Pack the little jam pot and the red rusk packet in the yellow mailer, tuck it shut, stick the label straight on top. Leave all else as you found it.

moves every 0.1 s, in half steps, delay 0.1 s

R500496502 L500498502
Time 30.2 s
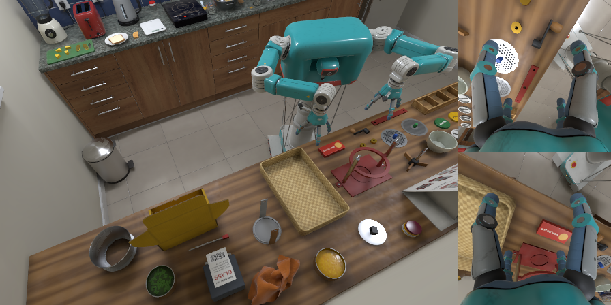C553 R581718440500600500600500505126t500427623i572500623m500572623r428500623e525675484 L666711468500600499400500495126t500573623i573500623m500427623r427500623e730673500

R500492502 L500492502
R500478502e504506499 L500478502e500486498
R500460502e506500499 L498460502e498472500
R498450502e508490500 L498448502e496466501
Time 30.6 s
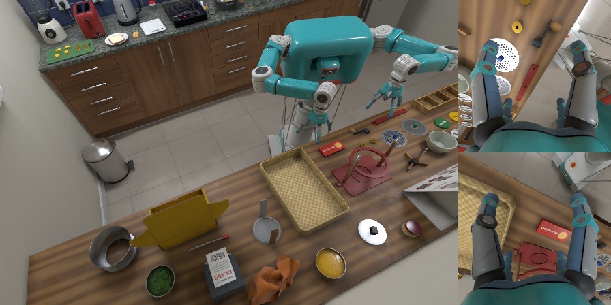C553 R581713440500600500600500505126t500427623i572500623m500572623r428500623e526674484 L666707468500600499400500495126t500573623i573500623m500427623r427500623e729670500

R499448504e508484500 L501448504e496464501
R500454502e506480501 L500456502e498462500
R500460502e506478501 L498460502e500464502
R500460502e506480501 L500458502e498464500
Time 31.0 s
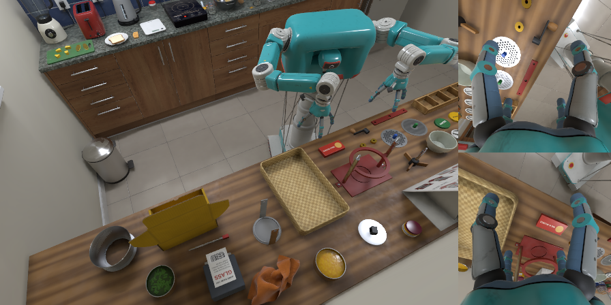C553 R581702440500600500600500505126t500427623i572500623m500572623r428500623e527670484 L666696469500600499400500495126t500573623i573500623m500427623r427500623e729662501

R500464502e508486500 L500464502e498470500
R500480502e506494501 L500480502e500480500
Re502500502
hold
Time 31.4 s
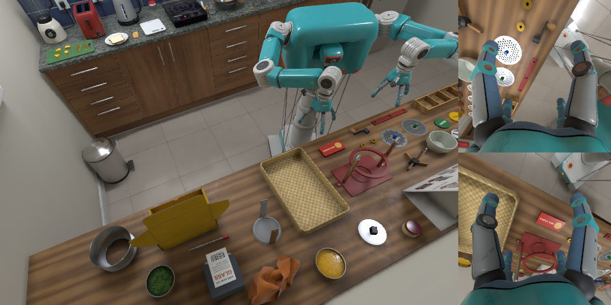C553 R581699440500600500600500505126t500427623i572500623m500572623r428500623e528668484 L666692469500600499400500495126t500573623i573500623m500427623r427500623e729657501

hold
hold
R500496502500498500500
R507502503500492500500e502496500
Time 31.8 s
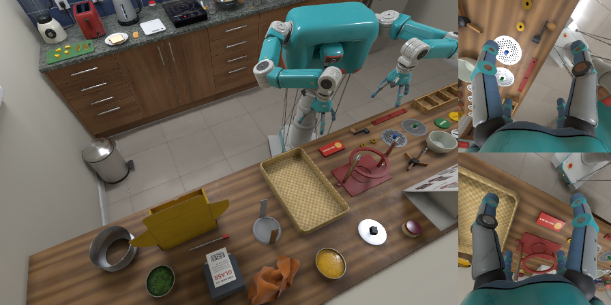C553 R581699440500600500600500507126t500427623i572500623m500572623r428500623e528668484 L666693469500600499400500495126t500573623i573500623m500427623r427500623e729657501

R516508501500482500500e504486499
R525514501500472500500e506478499
R529518500500466500500e514488497
R531520500498464500500e520498496
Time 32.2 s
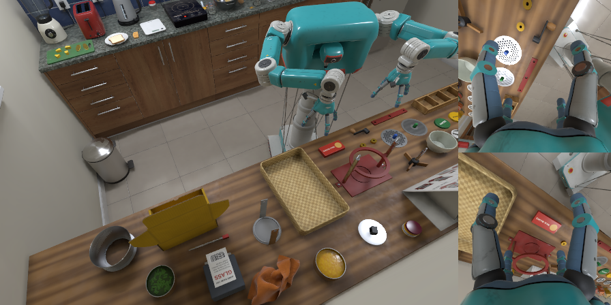C553 R587703440500600500596500528126t500427623i572500623m500572623r428500623e531665483 L666693469500600499400500495126t500573623i573500623m500427623r427500623e729657501

R533524501500462500500
R533522501500462500500
R533522501500464500500
R533522499500464498500
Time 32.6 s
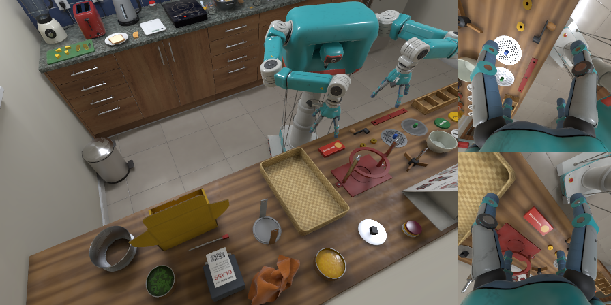C553 R594709439500600500584500554126t500427623i572500623m500572623r428500623e537667482 L666693469500600499400500495126t500573623i573500623m500427623r427500623e729657501

R531520500500464498500
R531522502498464500500
R533522501498462500500
R533522499500462500500
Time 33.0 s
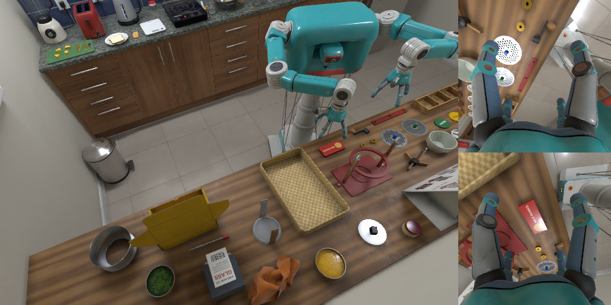C553 R601715439500600500565500576126t500427623i572500623m500572623r428500623e543669482 L666692469500600499400500495126t500573623i573500623m500427623r427500623e729657501

R533522499500464500500
R533522501500464500500
R531520502498464500500
R525514501498470500500
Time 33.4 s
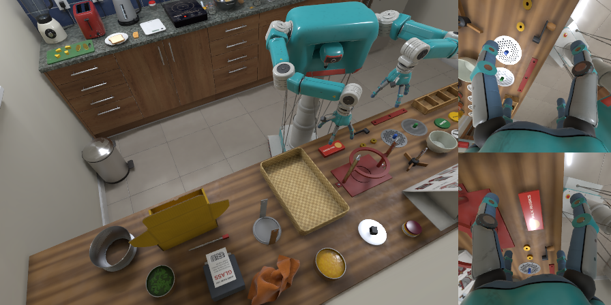C553 R608719438500600500545500589126t500427623i572500623m500572623r428500623e550671482 L666692469500600499400500495126t500573623i573500623m500427623r427500623e729657501

R516510501500478500500
R508504500
hold
hold
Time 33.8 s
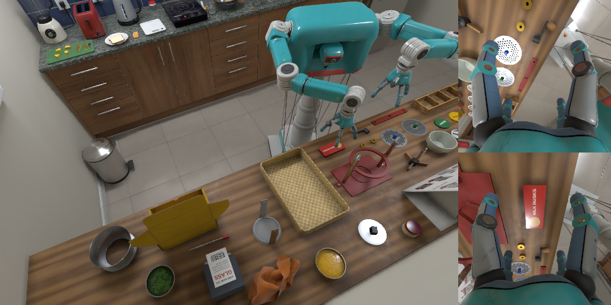C553 R610721438500600500536500593126t500427623i572500623m500572623r428500623e552672482 L666692469500600499400500495126t500573623i573500623m500427623r427500623e729657501

hold
hold
hold
R499494504
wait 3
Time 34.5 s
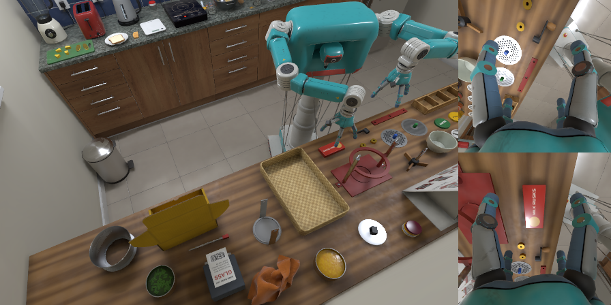C553 R610721438500600500537500593126t500427623i572500623m500572623r428500623e552672482 L666692469500600499400500495126t500573623i573500623m500427623r427500623e729657501

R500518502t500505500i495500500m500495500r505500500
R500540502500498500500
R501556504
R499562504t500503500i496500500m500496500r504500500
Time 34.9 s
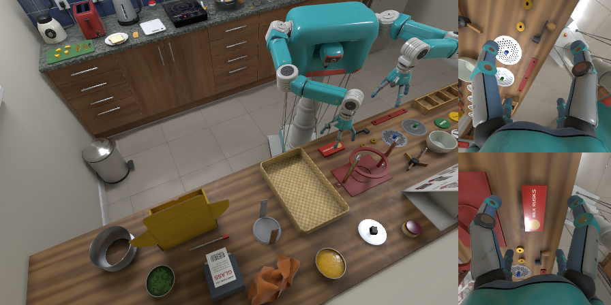C553 R610731438500600500536500593121t500432623i567500623m500567623r433500623e552676482 L666692469500600499400500495126t500573623i573500623m500427623r427500623e729657501

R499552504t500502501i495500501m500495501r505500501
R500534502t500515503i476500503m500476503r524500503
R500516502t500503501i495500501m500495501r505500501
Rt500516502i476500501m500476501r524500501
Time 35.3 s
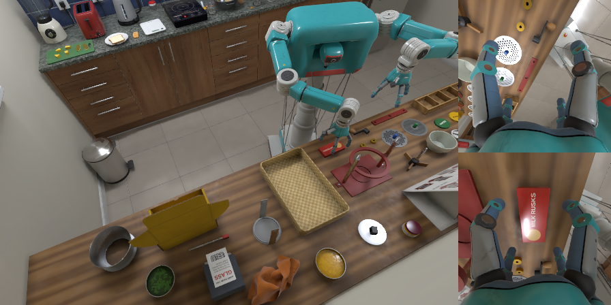C553 R610738439500600500536500593100t500441625i554500626m500554626r446500626e553681483 L666692469500600499400500495126t500573623i573500623m500427623r427500623e729657501

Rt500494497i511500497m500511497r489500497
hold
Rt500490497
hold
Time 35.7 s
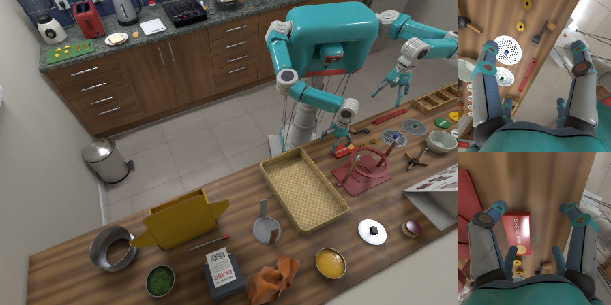C553 R610738439500600500536500593113t500436623i562500623m500562623r438500623e553681483 L666692469500600499400500495126t500573623i573500623m500427623r427500623e729657501

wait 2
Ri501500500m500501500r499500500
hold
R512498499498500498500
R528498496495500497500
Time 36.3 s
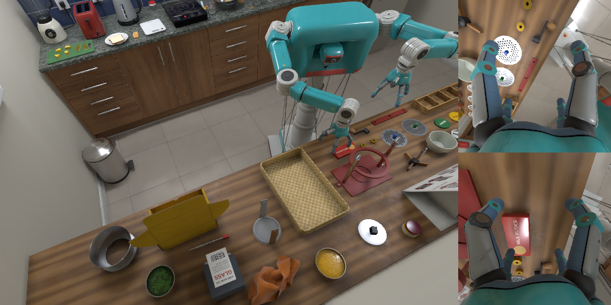C553 R611738438500600499536500593116t500435623i565500623m500565623r435500623e554681483 L666692469500600499400500495126t500573623i573500623m500427623r427500623e729657501

R548498494493500495500
R558498494491500496500
R554498495491500496500
R540498496493500497500
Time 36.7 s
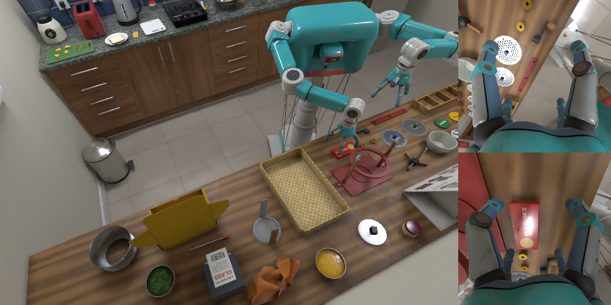C553 R621738437503600495536504593116t500435623i565500623m500565623r435500623e563680484 L666692469500600499400500495126t500573623i573500623m500427623r427500623e729657501

R522498497496500499500
R509498502
hold
hold
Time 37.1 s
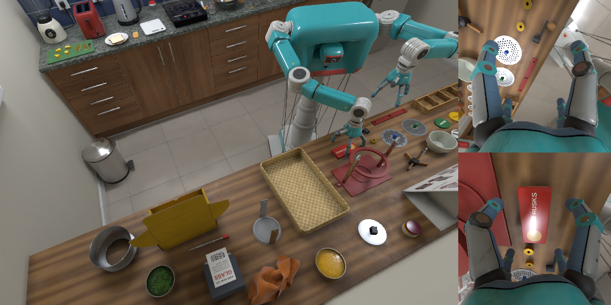C553 R625738436503600492536506593116t500435623i565500623m500565623r435500623e566680485 L666692469500600499400500495126t500573623i573500623m500427623r427500623e729657501

R500506500t500504500i497500500m500497500r503500500
R500516500t500506500i495500500m500495500r505500500
R500524500i495500500m500495500r505500500
R500528498i495500500m500495500r505500500
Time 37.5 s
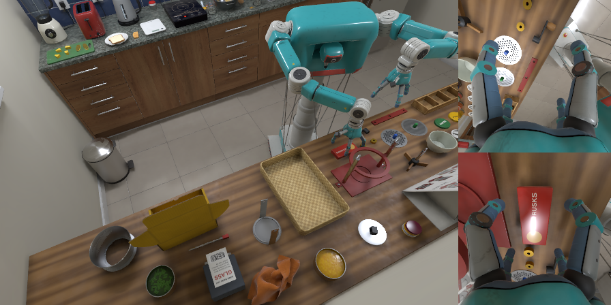C553 R625741436504600492536506593109t500439623i562500623m500562623r438500623e567682486 L666692469500600499400500495126t500573623i573500623m500427623r427500623e729657501

R500530498t500502500i494500500m500494500r506500500
R502530500i494500500m500494500r506500500
R502524500t500502500i494500500m500494500r506500500
R500516500t500503500i494500500m500494500r506500500
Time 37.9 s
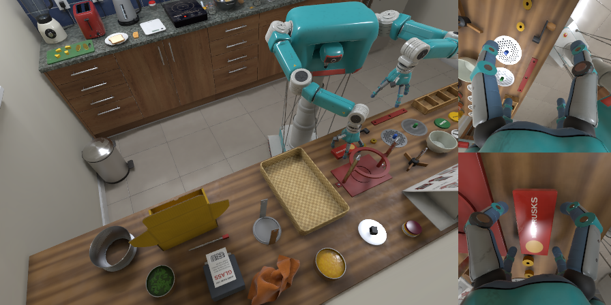C553 R625748435503600492536506593099t500442623i555500623m500555623r445500623e570685487 L666692469500600499400500495126t500573623i573500623m500427623r427500623e729657501

R500506502t500503500i494500500m500494500r506500500
Rt500504500i494500500m500494500r506500500
Rt500504500i494500500m500494500r506500500
Rt500504500i494500500m500494500r506500500
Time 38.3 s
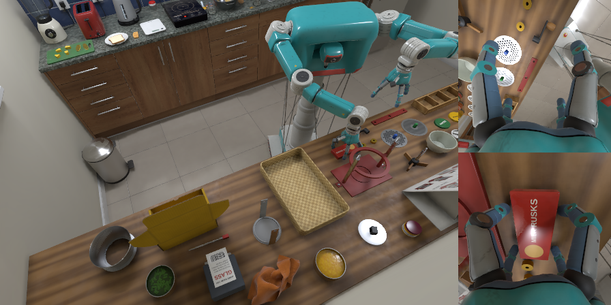C553 R625749435503600493536506593093t500446623i552500622m500552622r451500623e571685488 L666692469500600499400500495126t500573623i573500623m500427623r427500623e729657501

Rt500504501i494500501m500494501r505500501
R500502500498500498500t500504500i493500501m500494501r505500500
Rt500504500m500494501r501500500
Rt500503500m500499501r499500500
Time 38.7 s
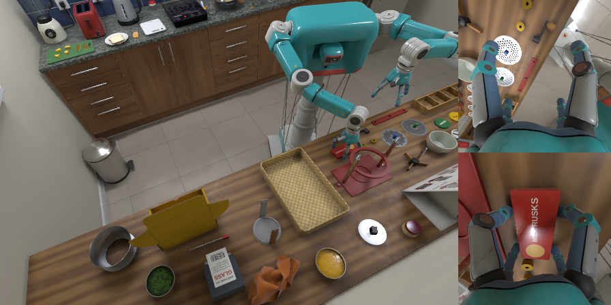C553 R625749435504600492536506593085t500451623i549500623m500549623r455500623e570685487 L666692469500600499400500495126t500573623i573500623m500427623r427500623e729657501

Rt500504500m500499500r499500500
Rt500505500
R500500500t500499500i495500500m500499500
R498490502t500502500m500495500r505500500
R498474502t500506500i489500500m500489500r510500499e482486492
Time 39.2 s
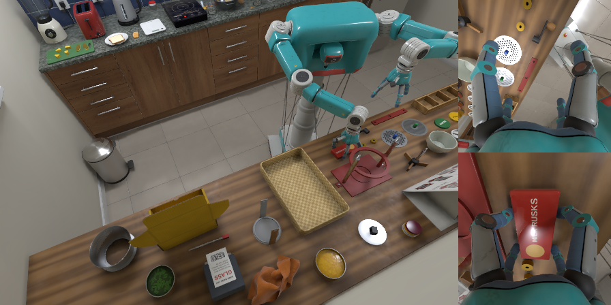C553 R625748435504600492536506593082t500453623i547500623m500548623r455500623e570685487 L666693468500600499400500495126t500573623i573500623m500427623r427500623e729657501

R499448504t500511499i485500499m500484499r516500498e479472486
R497426507m500486499
R496412509i487500498
R493406508r513500498
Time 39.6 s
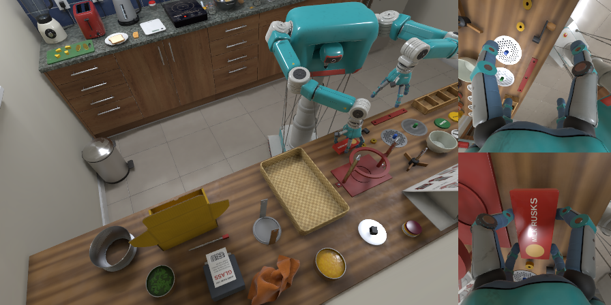C553 R624732436504600491536507593078t500455623i545500623m500546623r457500623e564678484 L666692469500600499400500495126t500573623i573500623m500427623r427500623e729657501

R478416505
R460428503
R442430498
R438430497
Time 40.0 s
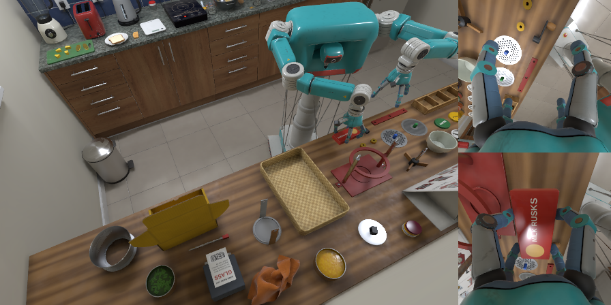C553 R617718436504600491536507593077t500455623i545500623m500546623r457500623e555671482 L666692468500600499400500495126t500573623i573500623m500427623r427500623e729657501

R438428497
R442428498
R453438498
R465456501e475472499
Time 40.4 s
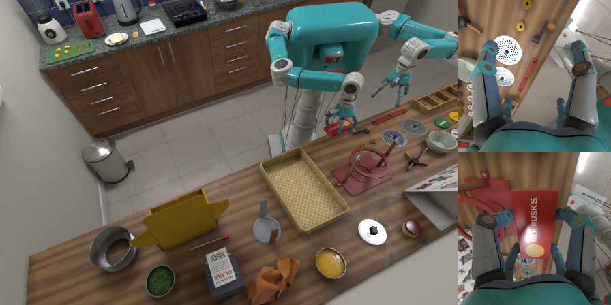C553 R604704436504600491536506593077t500455623i545500623m500546623r457500623e544664481 L666692469500600499400500495126t500573623i573500623m500427623r427500623e729657501

R482476502
hold
hold
hold
hold
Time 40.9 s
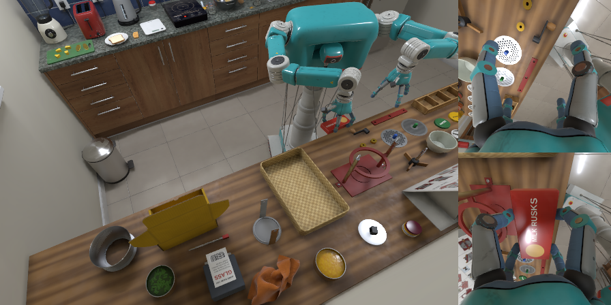C553 R602701436504600492536506593077t500455623i545500623m500546623r457500623e542662481 L666692469500600499400500495126t500573623i573500623m500427623r427500623e729657501

hold
R500498502
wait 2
Ri487499499r513499498
Ri487499499r513499498
Ri487499498r513499498 B501500497
Ri487499498r513499498 B503500490
Ri487499498r513498498 B506500478
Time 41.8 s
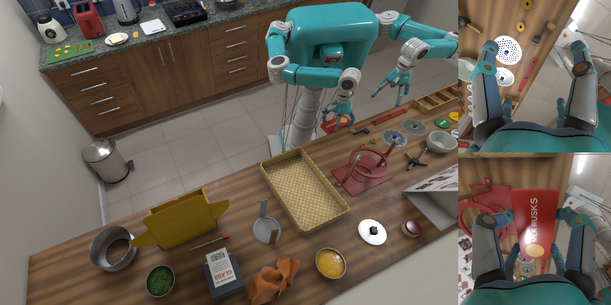C553 R601701435504600492537506593077t500455623i545500623m500546623r457500623e541662481 L666692468500600499400500495126t500573623i573500623m500427623r427500623e728657499

Ri487499498r513498498 L498496500 B510499466
Ri487498498r513498498 L496496501 B513498457
R496500499i487498498r513498498 B516496451
Ri487498498r513498498 L500500498 B519494444
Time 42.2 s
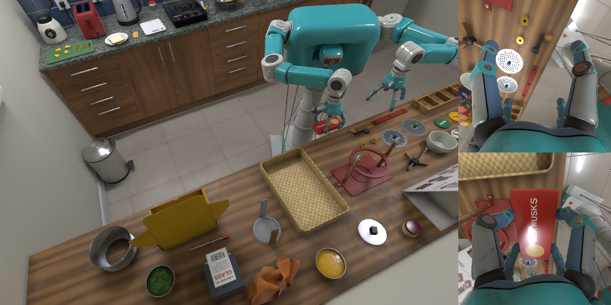C553 R583701434503600491549507587077t500455623i545500623m500546623r457500623e531662487 L652692457500600499400500509126t500573623i573500623m500427623r427500623e718657479

Ri487498498r513498498 B521492444
Ri487498498r513498498 B522490447
Ri487498498r513498498 B524487447
Ri487498498r513498498 B525484447
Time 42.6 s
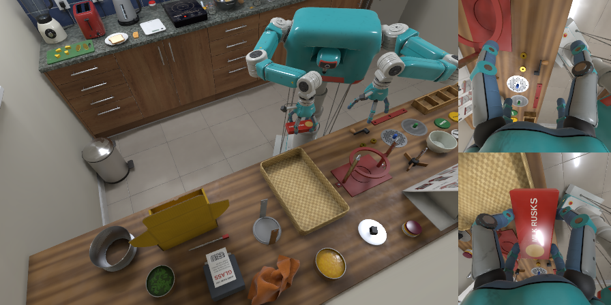C553 R557701435501600491566506575077t500455623i545500623m500546623r457500623e515662500 L629692443500600499405500530126t500573623i573500623m500427623r427500623e695657448

R498498498i487498498r513498498 L496498501 B525482446
Ri487498498r513498498 B525480446
Ri487498498r513498498 B525478451
Ri487498498r513498498 B523475456
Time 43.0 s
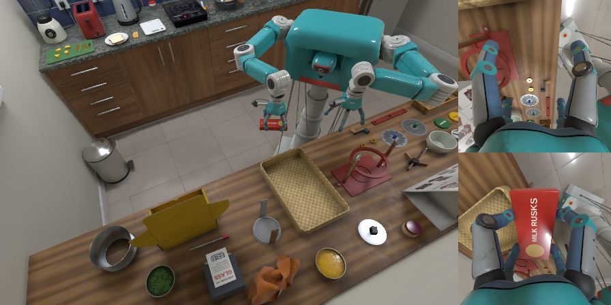C553 R528701441499600491581506558077t500455623i545500623m500546623r457500623e502662513 L600692433500600499414500551126t500573623i573500623m500427623r427500623e666657422

Ri487498498r513498498 B520473462
Ri487498498r513498498 B518471469
Ri487498498r513498498 B514469479
Ri487498498r513498498 B511467488
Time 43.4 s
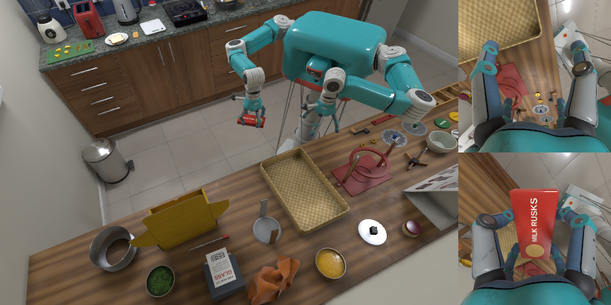C553 R507701448497600491590506543077t500455623i545500623m500546623r457500623e495662524 L576692428500600499424500565126t500573623i573500623m500427623r427500623e641657407

Ri487498498r513497498 B507466499
Ri487498498r513497498 L505496503 B503464510
R507494503i487498498r513497498 L507496503
Ri487498498r513497498
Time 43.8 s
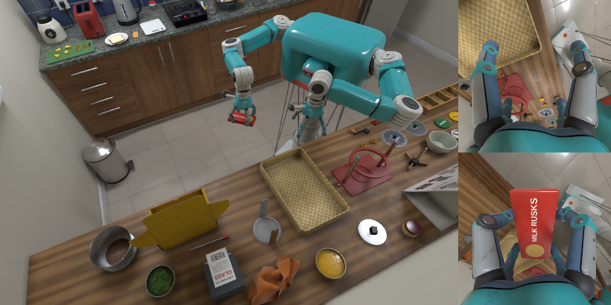C553 R502701449497600491592506539077t500455623i545500623m500546623r457500623e493662523 L570692426500600499426500568126t500573623i573500623m500427623r427500623e638657404

Ri487497498r513497498
Ri487497498r513497498
Ri487497498r513497498
Ri487497498r513497498
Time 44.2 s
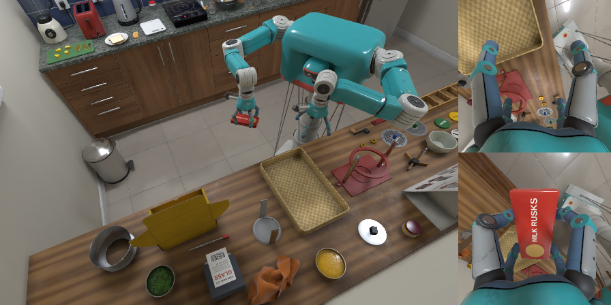C553 R504701447497600491591506541077t500455623i545500623m500546623r457500623e493662522 L573692426500600499425500566126t500573623i573500623m500427623r427500623e640657405

Ri487497498r513497498
Ri487497498r513497498
Ri487497498r513497498
Ri487497498r513497498
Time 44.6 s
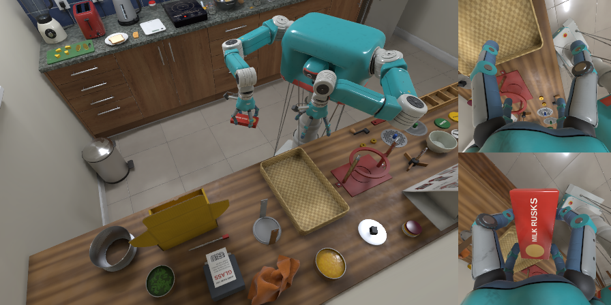C553 R503701448497600491591506541077t500455623i545500623m500546623r457500623e493662522 L572692426500600499425500566126t500573623i573500623m500427623r427500623e639657405

Ri487497498r513497498 L514494497500504500500t500495500i495500500m500505500r505500500e512486499 B500500500
Ri487497498r513497498 L535486491498510498500e540468496
Ri487497498r513497498 L560482475498516498500t500495500i495500500m500505500r505500500e569456496
R503494505i487497499r513497498 L579480460496524499500t500496500i496500500m500504500r504500500e587468496
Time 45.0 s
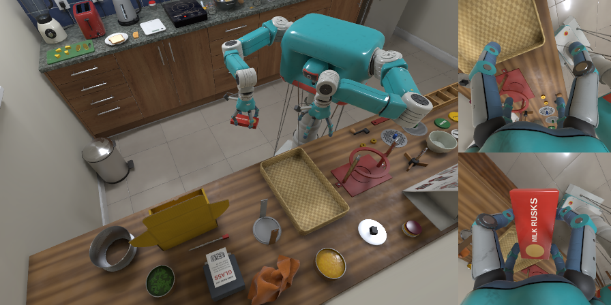C553 R503701446497600491591506541077t500455623i545500623m500546623r457500623e493662522 L577691423500600499429501570123t500568623i568500623m500432623r432500623e647651404

Rt500509499i487497499r513497498 L591486448496528499500i496500500m500504500r504500500e596484500
R502496498i487497499m499488499r513497499 L588492432497528497500t500497500i496500500m500504500r504500500
Ri487497498m499488499r513497498 L582496425497528495500t500497500
Ri487497498m499488499r513497498 L578494426495530497500t500493502i487500502m500513502r513500502
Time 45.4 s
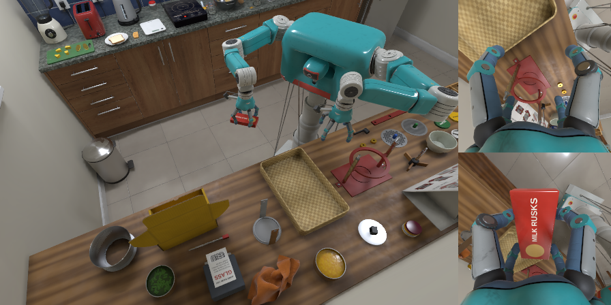C553 R503701447497600491591506541077t500455623i545500623m500546623r457500623e493662522 L595689411501600496445504583114t500564623i563500623m500437623r437500623e668649405

R503496503i487497498m499488499r513497498 L581496428495530497500t500499500i500500499m500500499r500500499
Ri487497498m499488499r513497498 L583498427497528495500t500493501i487500501m500513501r513500501
Ri487497498m499488499r513497498 L578502424497528495500t500502499i505500499m500495499r495500499
Ri487497498m499488499r513497498 L575506422495530495500i505500499m500495499r495500499
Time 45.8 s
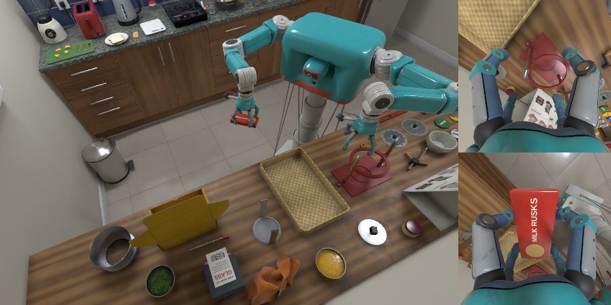C553 R504701448497600491591506541077t500455623i545500623m500546623r457500623e493662522 L615689392503600492467509594100t500558624i555500624m500445624r445500624e683649409

Ri487497498m499488499r513497498 L576512424495530497500
Ri487497498m499488499r513497498 L574518425497528497500
Ri487497498m499488499r513497498 L572526425497530495500
Ri487497498m499488499r513497498 L568534424496530493500
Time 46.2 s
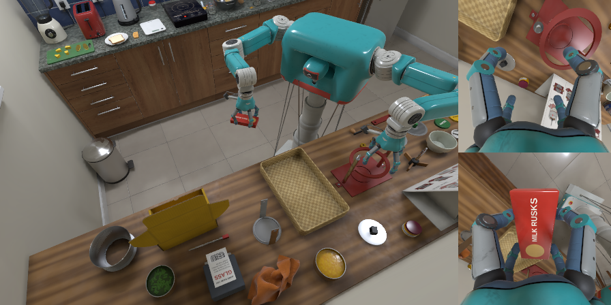C553 R504701448497600491591506541077t500455623i545500623m500546623r457500623e493662522 L629693377504599489485511598111t500562624i562500623m500438623r438500623e693649413

Ri487497498m499488499r513497498 L566540425497530495500
Ri487497498m499488499r513497498 L562548427497530495500
Ri487497498m499488499r513497498 L561554430496528493500
Ri487497498r513497498 L555558433496528493500
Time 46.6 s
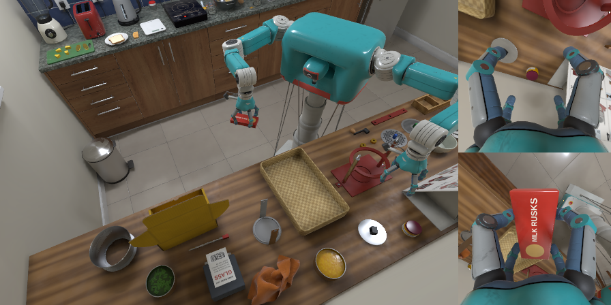C553 R504701448497600491591506541077t500455623i545500623m500546623r457500623e493662522 L643703360506599486508513599111t500562623i562500623m500438623r438500623e695652414

Ri487497498r513497498 L553560431497530495500
Ri487497498r513497498 L555562431497530495500
Ri487497498m499489499r513497498 L549556440497526495500
Ri487497498m499489499r513496498 L536542458497520495500
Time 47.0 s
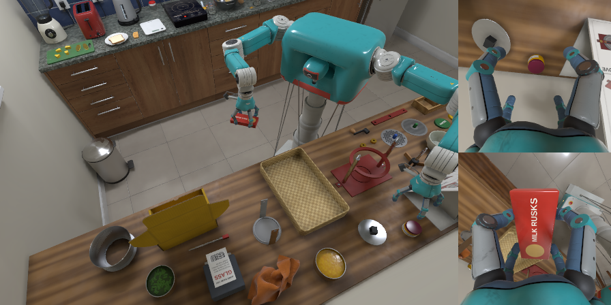C553 R503701448497600491591506541077t500455623i545500623m500546623r457500623e493662522 L655717344508598483530514594111t500562623i562500623m500438623r438500623e693659411

Rt500510499i488497498m499489499r513496498 L523524475497512497500
Ri488497498m499489499r513496498 L512508489
Ri487497498r513496498
Ri487497498r513496498
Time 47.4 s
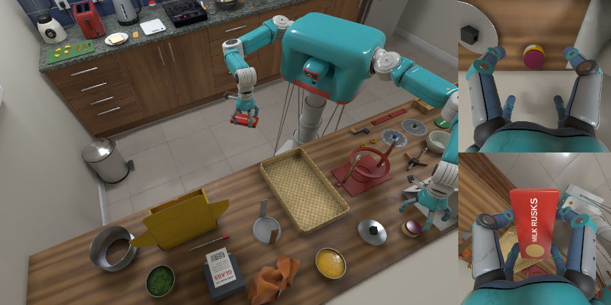C553 R503701448497600491591506541077t500456623i545500623m500546623r457500623e493662522 L659722339508598481537515592111t500562623i562500623m500438623r438500623e692661411

Ri487497499m499489499r513496498
Ri487497499m499489499r513496499
Ri487497498r513496498
Ri487497498r513496498 L500492502
